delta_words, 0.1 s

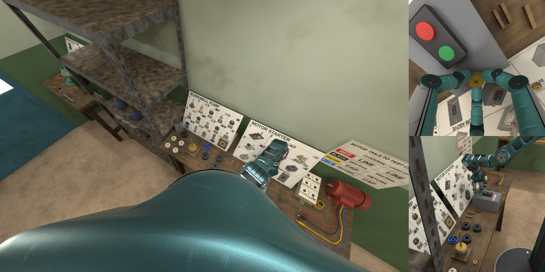R 351 826 237, 1 100 3, 18 -4 98, 20, tips 0 -19 152, 15 9 152, -15 9 153. Base. Camera 926, 0 86 52, 100 0 0

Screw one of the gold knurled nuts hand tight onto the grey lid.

R up 2 near 1 tipaway 1 cw 30 close 15t500510495i489494494m513491493 B500500500
